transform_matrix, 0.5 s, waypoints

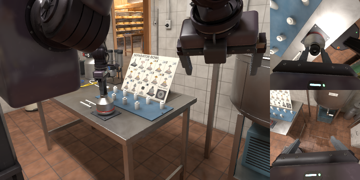R 272 -420 1154, 66 15 -73, 30 -95 8, 110. L 448 252 901, 0 1 -100, -81 -59 -1, 42. Base. Camera -118 -564 1250, 66 67 -34, 70 -71 -4
right matrix: 0.684 0.301 0.664 0.272 0.273 -0.950 0.148 -0.420 0.676 0.080 -0.732 1.154; gripper: 0.110
left matrix: 0.586 -0.810 0.001 0.448 -0.810 -0.586 0.007 0.252 -0.005 -0.005 -1.000 0.901; gripper: 0.042
base: 0.000 0.000 0.000

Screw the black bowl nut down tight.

right matrix: 0.684 0.301 0.664 0.272 0.273 -0.950 0.149 -0.420 0.676 0.079 -0.732 1.154
left matrix: 0.991 0.131 0.001 0.448 0.131 -0.991 0.000 0.252 0.001 0.000 -1.000 0.901
